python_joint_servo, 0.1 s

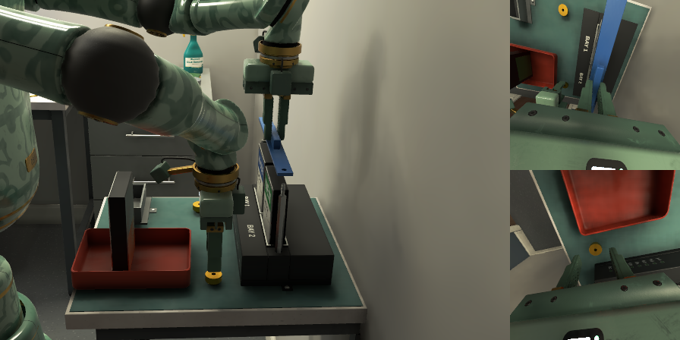R joints 89 27 -115 95 -119 75 -131, 452 -133 877, 0 0 -100, 0 100 0, 52. L joints 83 -3 -68 54 110 -126 6, 557 -4 1039, 0 1 -100, 100 0 0, 11. Torso joints 380. Base. Camera 417 -915 1356, 11 91 -39, 99 -10 5
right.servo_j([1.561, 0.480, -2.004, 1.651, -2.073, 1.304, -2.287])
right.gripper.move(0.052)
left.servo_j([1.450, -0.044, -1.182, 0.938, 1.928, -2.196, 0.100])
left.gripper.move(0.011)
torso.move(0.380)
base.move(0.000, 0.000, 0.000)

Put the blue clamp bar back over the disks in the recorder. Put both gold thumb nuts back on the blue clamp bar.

left.servo_j([1.438, -0.047, -1.184, 0.934, 1.909, -2.181, 0.088])
left.gripper.move(0.000)
